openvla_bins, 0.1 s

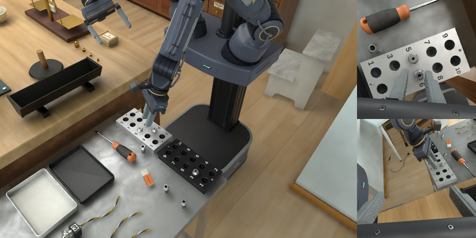R -230 -311 1005, 57 82 2, -79 56 -25, 110. L -111 1 991, -33 73 60, -38 -68 63, 27. Camera 787, 3 -69 -73

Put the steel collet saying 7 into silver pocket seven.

128 128 128 128 128 128 255 139 136 117 127 123 122 75
